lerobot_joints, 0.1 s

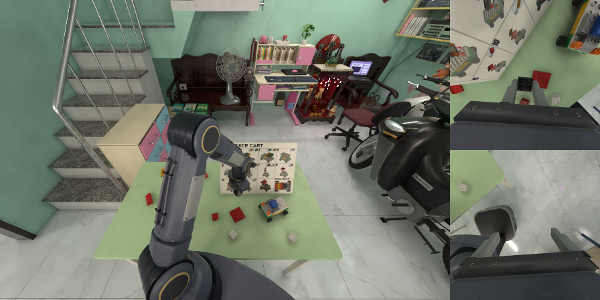R joints 10 -17 -27 115 -25 70 -24, 221 -441 1014, 0 0 -100, -10 -99 -1, 110. L joints -23 42 -19 104 -12 39 -16, 455 146 838, 0 0 -100, -56 -83 0, 31. Torso joints 485. Base. Camera 48 33 1505, 67 30 -68, 40 -91 0
{"right_j1.pos": 9.9, "right_j2.pos": -16.7, "right_j3.pos": -26.6, "right_j4.pos": 114.7, "right_j5.pos": -24.7, "right_j6.pos": 69.6, "right_j7.pos": -23.7, "right_grip.pos": 100, "left_j1.pos": -23.2, "left_j2.pos": 41.7, "left_j3.pos": -19.1, "left_j4.pos": 104.3, "left_j5.pos": -11.9, "left_j6.pos": 39.3, "left_j7.pos": -16.0, "left_grip.pos": 28, "t1.pos": 485.2, "forward.pos": 0.0, "left.pos": 0.0, "turn_left.pos": 0.0}

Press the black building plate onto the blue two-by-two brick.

{"right_j1.pos": 9.9, "right_j2.pos": -16.7, "right_j3.pos": -26.7, "right_j4.pos": 114.7, "right_j5.pos": -24.7, "right_j6.pos": 69.6, "right_j7.pos": -23.8, "right_grip.pos": 100, "left_j1.pos": -29.1, "left_j2.pos": 45.0, "left_j3.pos": -16.5, "left_j4.pos": 100.0, "left_j5.pos": -11.0, "left_j6.pos": 42.5, "left_j7.pos": -12.0, "left_grip.pos": 18, "t1.pos": 485.2, "forward.pos": 0.0, "left.pos": 0.0, "turn_left.pos": 0.0}
